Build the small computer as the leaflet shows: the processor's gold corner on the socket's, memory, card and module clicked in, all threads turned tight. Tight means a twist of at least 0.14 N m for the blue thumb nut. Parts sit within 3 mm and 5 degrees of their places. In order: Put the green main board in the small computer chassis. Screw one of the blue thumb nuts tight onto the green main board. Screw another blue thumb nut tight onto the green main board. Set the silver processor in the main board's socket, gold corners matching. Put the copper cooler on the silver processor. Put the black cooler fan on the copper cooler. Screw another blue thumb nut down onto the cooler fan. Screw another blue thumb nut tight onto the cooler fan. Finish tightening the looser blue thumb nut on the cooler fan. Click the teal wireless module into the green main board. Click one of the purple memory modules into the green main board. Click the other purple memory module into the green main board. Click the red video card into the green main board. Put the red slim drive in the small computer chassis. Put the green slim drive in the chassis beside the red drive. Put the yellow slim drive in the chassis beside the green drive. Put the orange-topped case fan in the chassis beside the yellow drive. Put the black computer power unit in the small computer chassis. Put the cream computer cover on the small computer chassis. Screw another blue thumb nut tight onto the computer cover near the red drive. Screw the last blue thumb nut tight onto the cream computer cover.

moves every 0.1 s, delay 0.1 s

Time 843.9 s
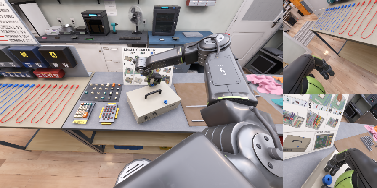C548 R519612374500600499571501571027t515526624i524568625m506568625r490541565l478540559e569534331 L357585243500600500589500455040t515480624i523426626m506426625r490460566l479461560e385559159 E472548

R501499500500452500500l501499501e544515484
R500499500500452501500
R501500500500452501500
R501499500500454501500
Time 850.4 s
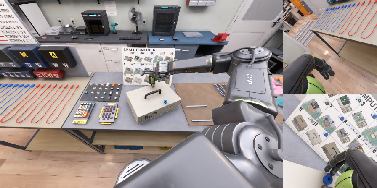C548 R518612374501600499469501595027t515526624i524568625m506568625r490540566l478539559e593540320 L357585244500600500589500455040t515480624i523426626m506426625r490460566l479461560e385558159 E472548

R501499500499465501500
R501499501500478501500
hold
hold
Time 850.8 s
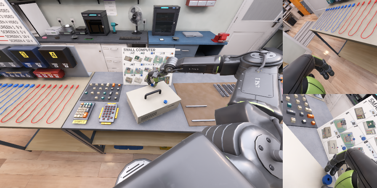C548 R518612374501600499432501573027t515526624i524568625m506568625r490540566l478539559e596541318 L357585244500600500589500455040t515480624i523426626m506426625r490460566l479461560e385558159 E472548

hold
Rt500504500i500495500m500495500
R501499499500501500500
R501499499500502500500t500504500i500495500m500495500
Rt500499500i500495500m500495500
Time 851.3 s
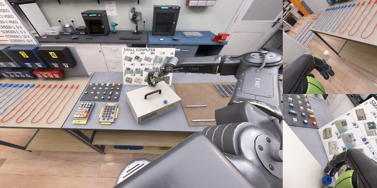C548 R518612374501600499433501574020t515528624i524564625m506564625r490540566l478539559e596541318 L357585244500600500589500455040t515480624i523426626m506426625r490460566l479461560e385558159 E472548

R500499500501501500500i500495500m500495500
R500499500500501500500i500494500m500495500
R500499499500502500500i500494500m500495500
R501499499500504500500i500499500m500495500
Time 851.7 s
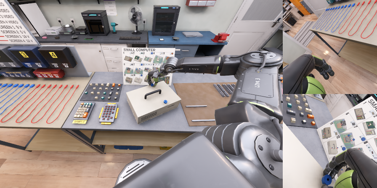C548 R518612374500600499434501575016t515527624i524559626m506558626r490540566l478539559e596541318 L357585243500600500589500455040t515480624i523426626m506426625r490460566l479461560e385558159 E472548

R502499499500513500500t501504499i499497499m500499499
R502500498500525500500t501511498i498494498m500496498r500500498l500500499
R502500498500536500500t502517496i498491497m500493496r500500497l501500497e489504509
R501499499500544500500i498490496
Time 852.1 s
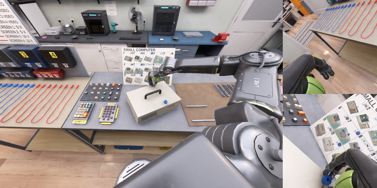C548 R518612374500600499457501591014t514529624i524558626m506558626r490541565l478539559e594542320 L357585243500600500589500455040t515480624i523426626m506426625r490460566l479461560e385559159 E472548

R501499499500548500500t503516495i498489495m499491495r500500497l501501497
R501499499500549500500i498489496r500500497
R501499499500549499500l500500498
R501499499500549499500r500500497l500500498
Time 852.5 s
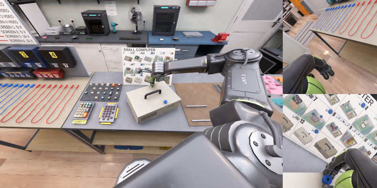C548 R519612374499600499529501596012t514529624i524557626m506557625r490540561l479540555e580541328 L357585243500600500589500455040t515480624i523426626m506426625r490460566l479461560e385558159 E472548

R501499498500548500500e458497517
R501499498499549500500r500501497l500501498
R501498499499548499500
R501499498499548499500e463503509
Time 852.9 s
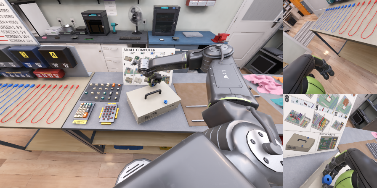C548 R519612374500600500586500551012t514529624i525557626m506557625r490541558l479541553e563542334 L357585243500600500589500455040t515480624i523426626m506426625r490460566l479461560e385559159 E472548

R501499498500549500500t504517495r499501498l500501499e465496506
R500498498500549500500e467495504
R500498499500548500500e471500503
R500499499500547501500
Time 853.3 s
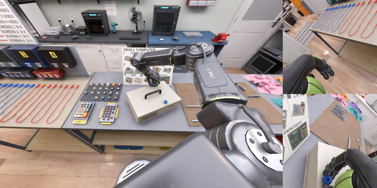C548 R520612373501600500598499480012t514529624i525557626m506557625r490542556l478542551e550541336 L357585243500600500589500455040t515480624i523426626m506426625r490460566l479461560e385559158 E472548

R500498499500548501500
R500498499500547500500
R500499499500541500500
R500498499500534501500
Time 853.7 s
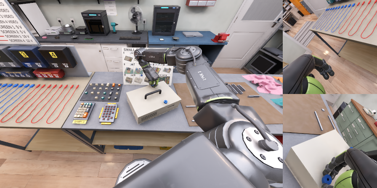C548 R519612373501600499560499420012t515530624i525558626m506557625r490542556l478542551e545547337 L357585243500600500589500455040t515480624i523426626m506426625r490460566l479461560e385559158 E472548

R501498499500520501500
hold
hold
hold
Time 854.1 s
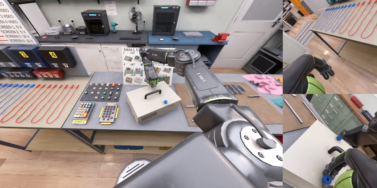C548 R519612373500600499539499408012t515530624i525558626m506557625r490542556l478542551e546548337 L357585243500600500589500455040t515480624i523426626m506426625r490460566l479461560e385559158 E472548

R501498500500500500500
Rt501508498i498494498m500496499
R501499499501499500500t500499500i500499500m500499500
R501499500501492500500t500498500i500502500m500502500
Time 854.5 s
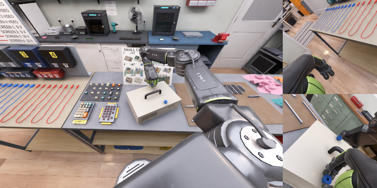C548 R519612373501600500539499408014t515529624i525558626m506557626r490542556l478542551e546548337 L357585243500600500589500455040t515480624i523426626m506426625r490460566l479461560e385559158 E472548

R501499500500481500500t500496500i500504500m500504500
R501499500500469500500t500494500i501511500m500510499r500499502l500499501
R502499500500459500500t500496500i499510499m500511499r500497503l500500503
R503499500500453500500t500501500i499505499m500506500r500499506l501498505e507484499
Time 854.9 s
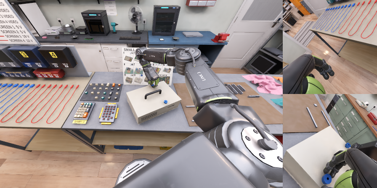C548 R519612373500600500575499434028t515523624i525568626m506566625r490540558l478541552e547545336 L357585243500600500589500455040t515480624i523426626m506426625r490460566l479461560e385559158 E472548

R502499499500451500500l500499503
R502499499500452500500r500500503l501498504
R501499500500452500500i500499500r500500502
R501499501500452500500r500500502l501499503
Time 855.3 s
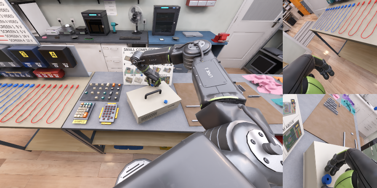C548 R519612374500600500600500503027t515526624i524568625m506568625r490540563l479539558e554538336 L357585243500600500589500455040t515480624i523426626m506426625r490460566l479461560e385559159 E472548

R501499501500452500500r500500502
R502499500500452500500r500500502
R501499500500452500500e534492490
R501500499500452500500e539501488
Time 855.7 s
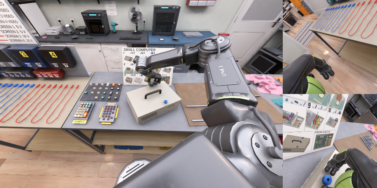C548 R519612374500600499571500570027t515526624i524568625m506568625r490540565l479539559e567534332 L357585243500600500589500455040t515480624i523426626m506426625r490460566l479461560e385559159 E472548

R500500499500452500500
R501500500500452500500
R501499500500451501500e543516479
R501499500500453501500
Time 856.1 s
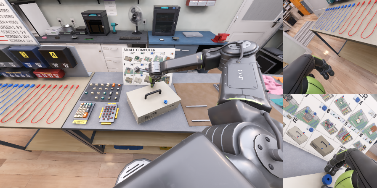C548 R518612374501600499503501600027t515526624i524568625m506568625r490540566l479539559e586539325 L357585243500600500589500455040t515480624i523426626m506426625r490460566l479461560e385559159 E472548

R501499500500455501500
R501499500500457501500
R501499500500462501500
R501499501500471501500
